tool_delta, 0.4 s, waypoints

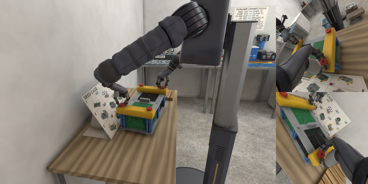R 168 467 1162, -1 100 0, -99 -1 -15, 21, tips 8 28 123, 23 63 125, 6 65 125, -10 43 56, -22 42 51. L -112 466 908, 0 100 0, -98 0 -20, 20, tips 21 -29 124, 24 -66 126, 4 -61 124, -10 -43 56, -22 -42 51. Base. Camera 647, -1 40 92, 100 3 0

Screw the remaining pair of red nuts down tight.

R501500500502500502486t505508498i500497499m500496498r500500500l500500500 L502499500500500497486t497493498i499504499m500502499r500500500l501500501
